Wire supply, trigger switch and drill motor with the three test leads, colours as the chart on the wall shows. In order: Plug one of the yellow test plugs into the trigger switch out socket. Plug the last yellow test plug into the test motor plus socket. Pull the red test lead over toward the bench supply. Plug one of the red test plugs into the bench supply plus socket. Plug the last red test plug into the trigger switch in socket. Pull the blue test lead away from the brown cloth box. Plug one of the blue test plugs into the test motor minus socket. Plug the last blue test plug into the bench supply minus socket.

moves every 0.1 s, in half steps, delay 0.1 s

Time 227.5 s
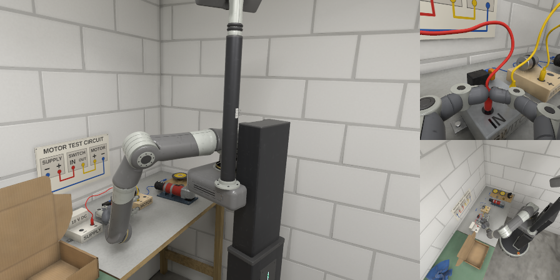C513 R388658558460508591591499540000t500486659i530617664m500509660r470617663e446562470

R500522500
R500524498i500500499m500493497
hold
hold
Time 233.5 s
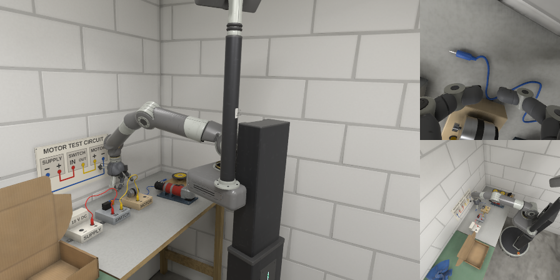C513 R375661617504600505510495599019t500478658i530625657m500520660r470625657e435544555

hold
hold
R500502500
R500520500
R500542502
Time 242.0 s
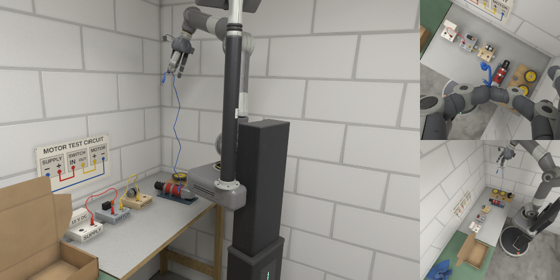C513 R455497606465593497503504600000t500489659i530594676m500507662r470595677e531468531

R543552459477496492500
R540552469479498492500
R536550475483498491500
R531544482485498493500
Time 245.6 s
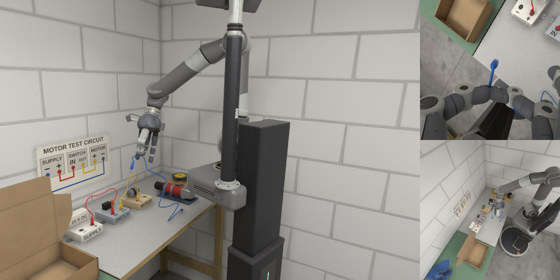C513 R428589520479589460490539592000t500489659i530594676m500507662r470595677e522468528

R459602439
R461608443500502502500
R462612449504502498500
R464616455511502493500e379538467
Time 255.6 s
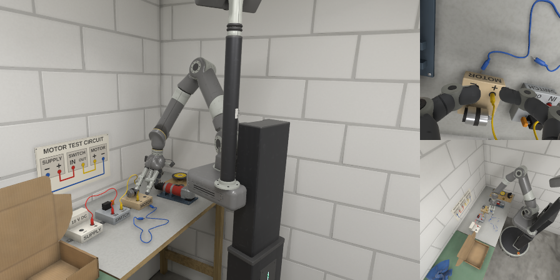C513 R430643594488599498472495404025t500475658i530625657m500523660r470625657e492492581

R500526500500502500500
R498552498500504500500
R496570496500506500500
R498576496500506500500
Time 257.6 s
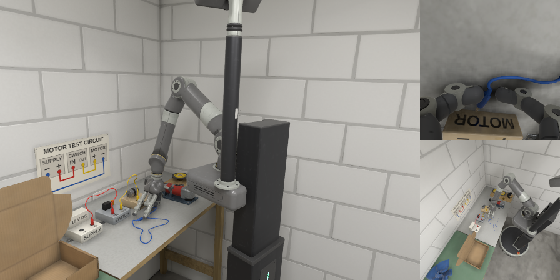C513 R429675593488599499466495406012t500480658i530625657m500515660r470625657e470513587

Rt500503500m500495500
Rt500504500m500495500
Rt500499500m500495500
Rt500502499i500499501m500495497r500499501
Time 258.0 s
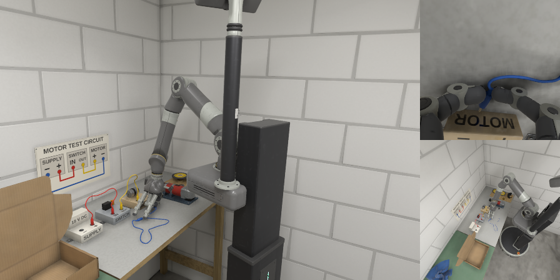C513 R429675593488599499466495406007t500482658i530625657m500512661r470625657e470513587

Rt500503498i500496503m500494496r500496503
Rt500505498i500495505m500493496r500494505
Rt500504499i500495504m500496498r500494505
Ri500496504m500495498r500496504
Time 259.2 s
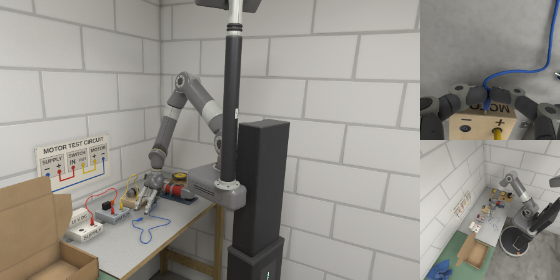C513 R429666593488599499466495406002t500484658i530608669m500509660r470609669e476507586

R500490500i500492504m500487492r500493504
Rt500508496i500492504m500486492r500493504
R500500500t500509495i500493503r500493504
hold
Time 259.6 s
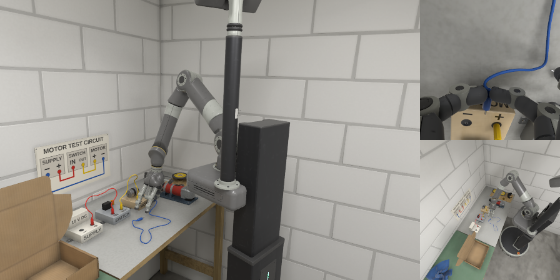C513 R429665593488599499466495406002t500484658i530599674m500509660r470601674e477506585

R504498500500504500500i500496502m500485491r500495502
R516492499504520500500
R528484496508536499500i500497502r500497501
R536478493510546499500t500511494m500482489r500498501
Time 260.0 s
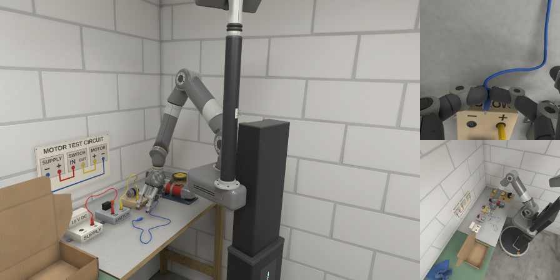C513 R433663593489599503452497412002t500484658i530596675m500509660r470596675e474502579

R540476495512550501500t500512494i500500501m500481488
R542476499512552503500t500512493i500501499m500480487r500501500
R542476497512554503500t500513493i500503499r500503499
R542476497512554505500t500513492i500504498m500478485r500504498
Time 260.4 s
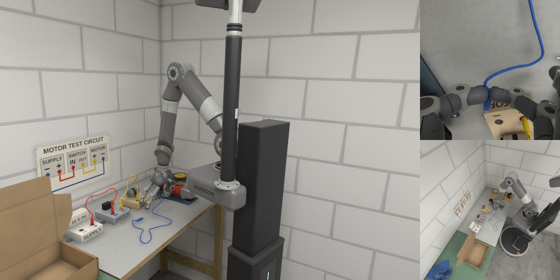C513 R442658592490598516421502438002t500485658i530596676m500509661r470597675e467495560

R542476497511552507500t500514492i500505498r500504498
R542476497511552509500m500477485
R540478499511552511500t500514492m500478485
R528482502509550513500t500515491i500501499m500477484
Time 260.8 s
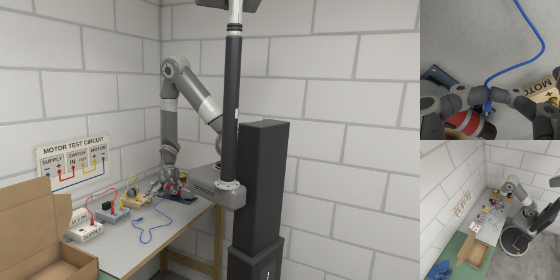C513 R452652592491595528402497480000t500486658i530601674m500508660r470600674e465492545

R517486507507550515500e494496470
R501494510508550519500t500516490m500475483e490502481
R487502511508548523500i500499500m500475482r500499500e485510491
R475510510504544528500e485516507
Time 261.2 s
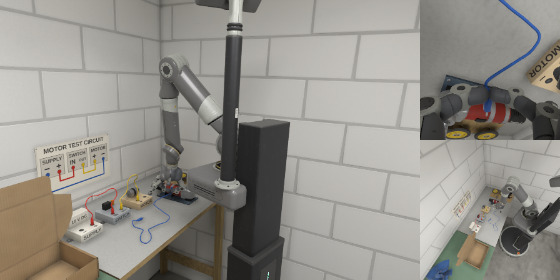C513 R451651594488592537404480518000t500486658i530600673m500508660r470600674e463492541

R467514511502544530500t500517489i500498501m500473481r500498501e488518523
R461516515499542532500i500498501m500473480e495516544
R457516517495540535500m500472480r500498501e503514562
R461514517489536539500t500518488i500498501m500472479r500498501e516512577
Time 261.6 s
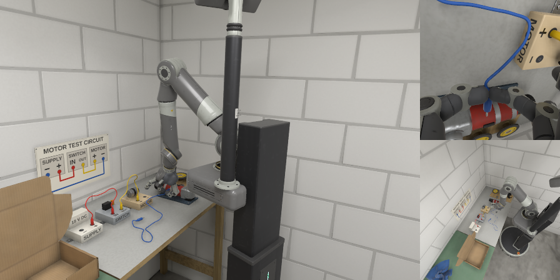C513 R443654597479589541419461544000t500486658i530599674m500508660r470599674e461496549

R465508517487532541500i500498501m500471479r500498501e529512586
R471500514487528545500t500519488i500497501m500471478r500498501e537512589
R477494512488524547500i500497501r500498501
R483492511488520549500t500519487i500498501r500498501
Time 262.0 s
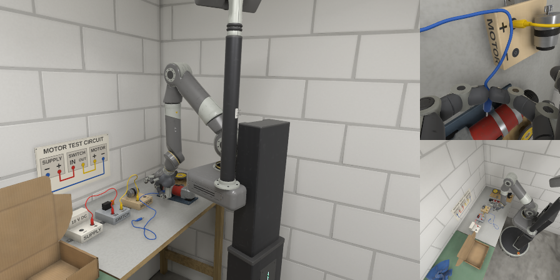C513 R436655600460583540448444565000t500486658i530596675m500508660r470596676e468499568

R487488511486516553500
R489486509484514553500
R491484509484512553500
R494486504482512554500
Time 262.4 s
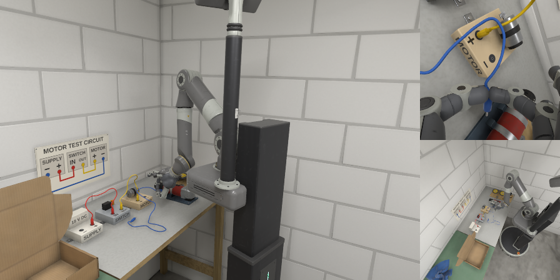C513 R432651603433564538485438577000t500486658i530595676m500508660r470595676e480507589

R498488498480512554500
R502488496478510552500
R502488494478508552500
R500488494476508552500e580598572
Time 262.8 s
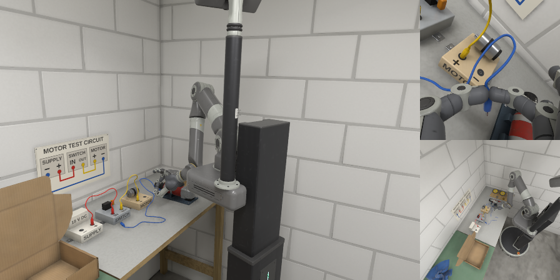C513 R432648603418544537511450586000t500486658i530595676m500508660r470595676e497524609

R500490496476506552500
R496490498476506550500
R492490501476504548500
R482494505477502542500
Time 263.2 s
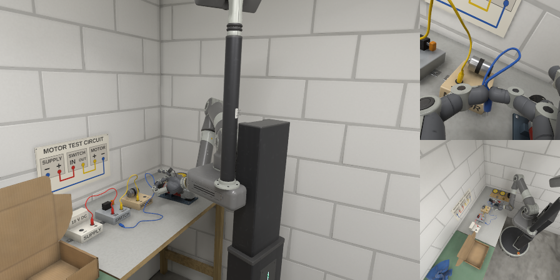C513 R430645603408516536532479592000t500486658i530595676m500508660r470595676e513545620

R475500510483502533500
R461506513488502525500e503558508
R453512516491502515500t500518488i500499501m500472480r500499500
R451516518496500506500t500515491i500498501m500477484r500498501
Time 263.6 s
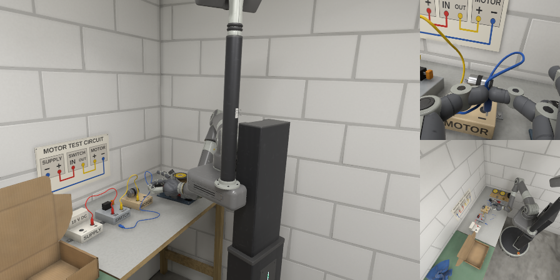C513 R422646606407504536536492593000t500486658i530595676m500508660r470595676e516558622

R457514515t500517489m500474481
R469510512t500518488i500499500m500472479
R481506508t500519487m500471478
Rt500518488m500472480
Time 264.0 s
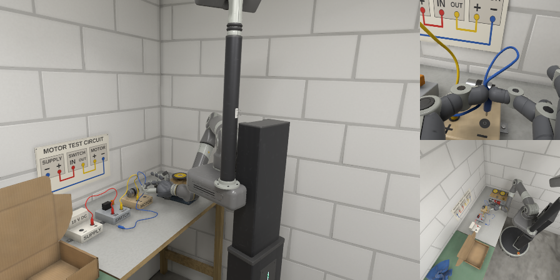C513 R415648609407503536535493593000t500486658i530593677m500508660r470593677e511561622

Rt500515490i500498501m500477484r500497501
Rt500512493i500495502m500481488r500495502
R500500500t500510495i500497502m500485491r500497501
Ri500500501r500501500
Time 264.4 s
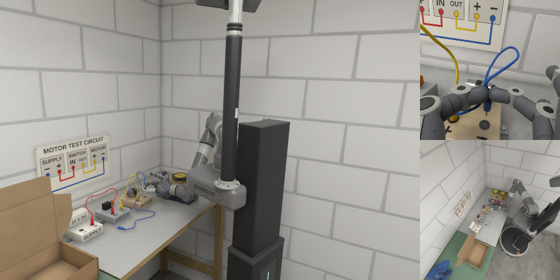C513 R415648609407503536535493593000t500486659i530590678m500508661r470590678e511561622

Rt500510494i500499499r500500498
Ri500500499m500484490
Rr500499499
Ri500497500r500495501
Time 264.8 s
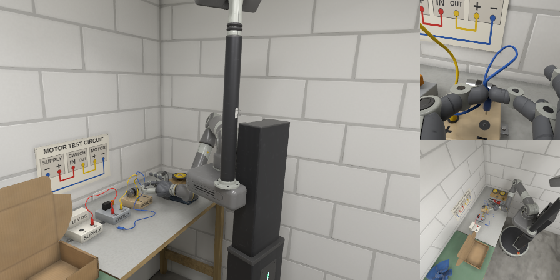C513 R415649609407503536535493593000t500486659i530590677m500508661r470590677e511561622

Rr500493501
Ri500496500
Ri500495500r500494501
hold
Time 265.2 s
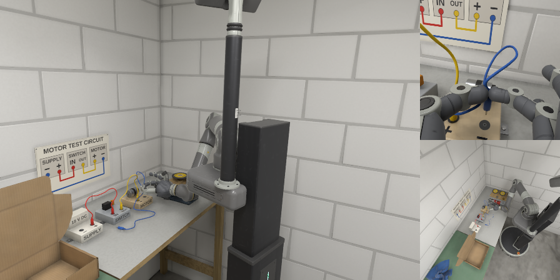C513 R415648609407503536535493593000t500486659i530582678m500508661r470581678e511561622

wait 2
R502508500498500500500
R506516500494500498500
R506516500494500498500
R504514500496500498500
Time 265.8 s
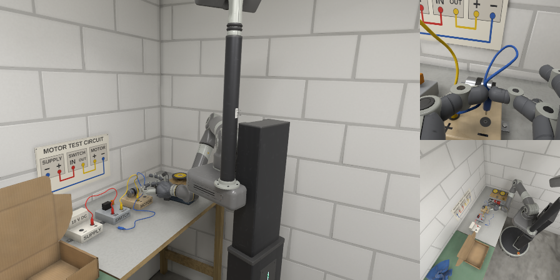C513 R415651609407505536535495593000t500486659i530582678m500508661r470580679e512562622

R500514500
R496514502
R494514502
R494512502
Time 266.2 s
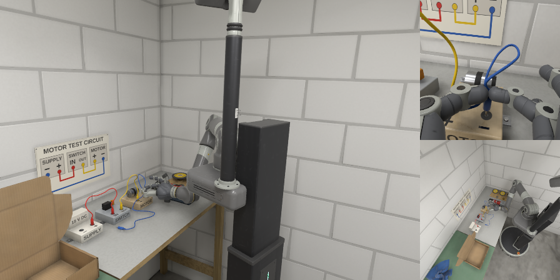C513 R415654609407506536535496593000t500485659i530582678m500508661r470580679e511564622

R498508500
R502508498
hold
hold
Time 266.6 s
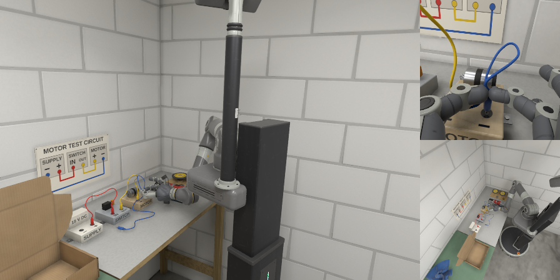C513 R415656609407506536535496593000t500486659i530582678m500508661r470580679e511566622

hold
R500510500
R500518500e494514498
R500520500e492514499
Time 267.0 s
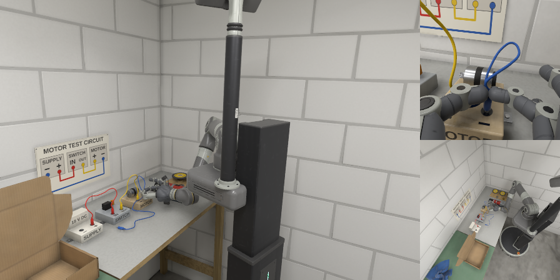C513 R414657609407505535535496593000t500486659i530582678m500508661r470580679e510567622

R502522498i500493500r500495500e494516498
R500520498
R500522498i500493500r500495500
R500524500i500494500r500495499
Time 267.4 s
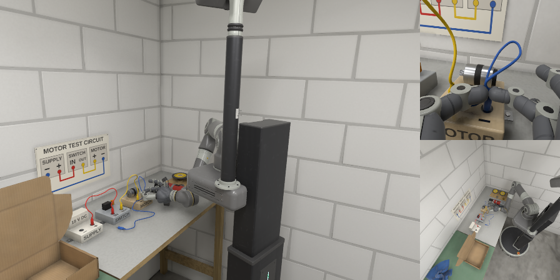C513 R415658609407504535535495593000t500486659i530575678m500508661r470575679e510569621

Rr500495499
R500524500
hold
hold
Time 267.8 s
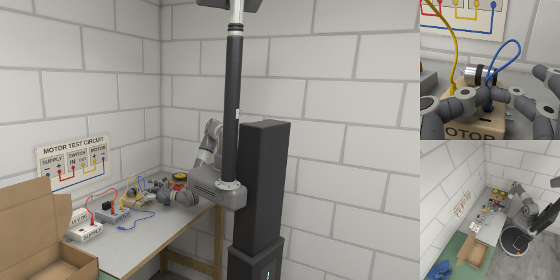C513 R415658609407504535535495594000t500489657i530571678m500509662r470570678e510569621

hold
R500514500
R500504500
R500500500
